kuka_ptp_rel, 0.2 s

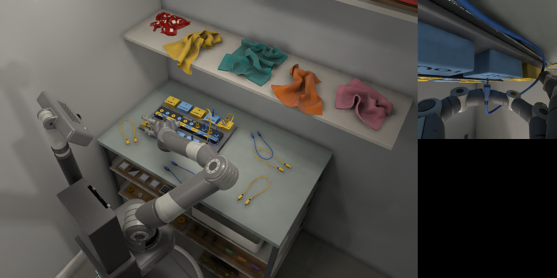R joints 38 55 89 134 -149 34 -5, 501 410 65, 48 75 -47, -83 56 4, 5, tips 0 -16 157, 30 95 176, 0 12 159, -30 99 175. Torso joints 533. Base. Camera -233 -691 1381, 46 48 -74, 73 -69 0

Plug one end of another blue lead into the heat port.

PTP_REL {A1 0.89, A2 -2.18, A3 0.48, A4 0.11, A5 3.73, A6 -1.94, A7 -0.37}
GRIP(0.0)
SET_middle({middle_x 0.0, middle_y 1.0, middle_z 0.0})
